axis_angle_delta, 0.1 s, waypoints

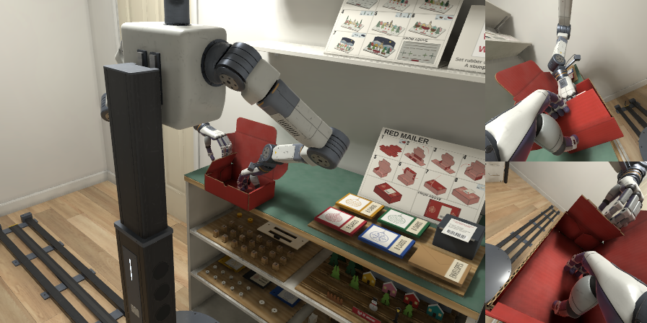R 352 -37 877, 1 0 -100, 4 100 0, 62, tips 15 8 125, 21 85 125, 4 85 125, -12 86 122, -28 88 109. L 349 133 982, -5 -38 -92, -15 92 -37, 46, tips 15 -16 124, 21 -77 125, 4 -77 126, -12 -78 122, -28 -80 109. Base. Camera -675 -896 1590, 69 60 -40, 67 -74 4

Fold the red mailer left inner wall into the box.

right position: -0.2 -0.3 -1.4; rotation: -0.33 0.83 0.46 0.7; gripper: 4.7; thumb: 0.1 1.0 0.0; index: 0.0 0.1 0.0; middle: 0.0 0.1 0.2; ring: 0.0 0.0 0.0; little: 0.1 0.0 0.0
left position: 0.5 -1.8 -2.8; rotation: 0.46 -0.58 -0.67 9.6; gripper: 4.7; thumb: 0.0 0.0 0.0; index: 0.0 -0.1 0.0; middle: 0.0 -0.1 0.0; ring: 0.0 0.0 0.0; little: 0.0 -0.1 0.0
base: 0.0 0.0 0.0
